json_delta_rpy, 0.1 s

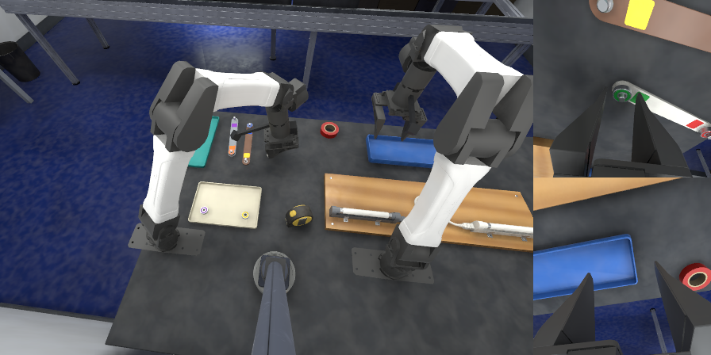R 396 -296 118, -2 2 -100, -2 100 2, 75. L 377 50 20, 2 -16 -99, 99 12 0, 36. Camera -92 8 630, 52 6 -85, 11 -99 0

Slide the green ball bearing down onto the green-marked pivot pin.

{"left": {"position": {"x": 0.1, "y": 0.0, "z": 3.9}}}
